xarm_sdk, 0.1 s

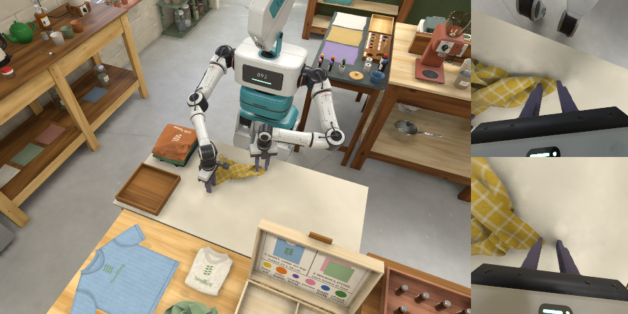R 591 -70 813, 0 0 -100, 100 0 0, 36. L 387 116 824, 0 0 -100, -50 87 0, 36. Base. Camera 1292 377 2018, -59 -26 -76, -41 91 0
right.set_servo_cartesian([590.7, -69.5, 813.2, -179.8, -0.1, 89.9])
right.set_gripper_position(237)
left.set_servo_cartesian([387.3, 115.9, 824.0, 179.9, 0.0, -150.0])
left.set_gripper_position(238)
base.move(0.0, 0.0, 0.0)

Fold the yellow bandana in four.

right.set_servo_cartesian([590.8, -69.6, 812.2, -179.9, -0.1, 89.9])
left.set_servo_cartesian([389.1, 114.5, 815.0, 180.1, 0.0, -150.1])
base.move(-0.1, 0.0, 0.0)
